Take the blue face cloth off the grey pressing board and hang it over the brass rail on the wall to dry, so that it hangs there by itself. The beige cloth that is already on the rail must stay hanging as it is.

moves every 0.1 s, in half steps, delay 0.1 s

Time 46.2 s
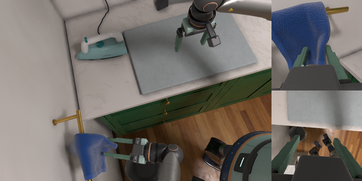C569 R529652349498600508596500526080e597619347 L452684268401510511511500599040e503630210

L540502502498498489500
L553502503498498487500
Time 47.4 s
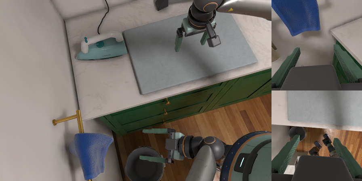C569 R529652349498600508596500526080e597619347 L485684271412547509511501599080e508623210

hold
hold
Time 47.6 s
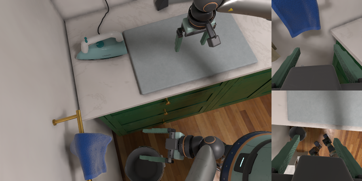C569 R529652349498600508596500526080e597619347 L485684271412547509511501599080e508623211

hold
hold
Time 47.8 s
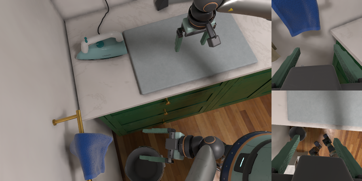C569 R529652349498600508596500526080e597619347 L485684271412547509511501599080e508623211

hold
hold
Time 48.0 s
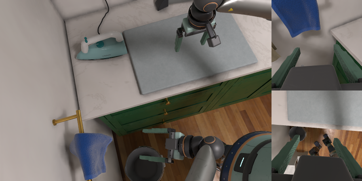C569 R529652349498600508596500526080e597619347 L485684271412547509511501599080e508623211

hold
hold
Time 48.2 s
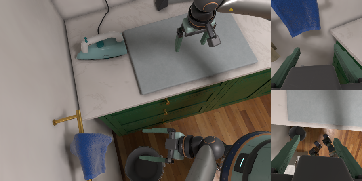C569 R529652349498600508596500526080e597619347 L485684271412547509511501599080e508623211

hold
hold
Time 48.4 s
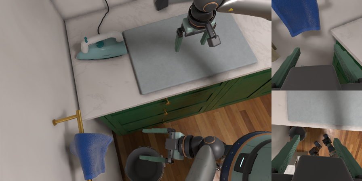C569 R529652349498600508596500526080e597619347 L485684271412547509511501599080e508623211

hold
hold
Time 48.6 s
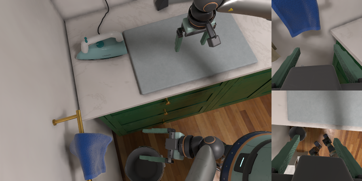C569 R529652349498600508596500526080e597619347 L485684271412547509511501599080e508623211

hold
hold
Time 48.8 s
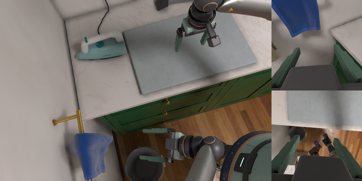C569 R529652349498600508596500526080e597619347 L485684271412547509511501599080e508623211

hold
hold
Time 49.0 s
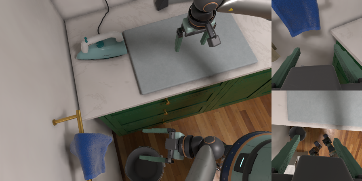C569 R529652349498600508596500526080e597619347 L485684271412547509511501599080e508623211

done
